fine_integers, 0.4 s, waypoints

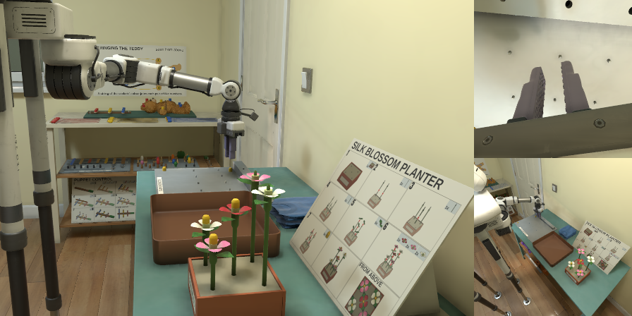R 709 282 107, 0 0 -100, 32 -95 0, 20. Base. Camera 434 -1248 466, 19 95 -23, 98 -19 2
70867,28203,10743,30974,5033,-18,2030,0,0,0

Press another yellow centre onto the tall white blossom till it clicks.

73547,41186,6645,30918,5704,94,2030,-6,3,1
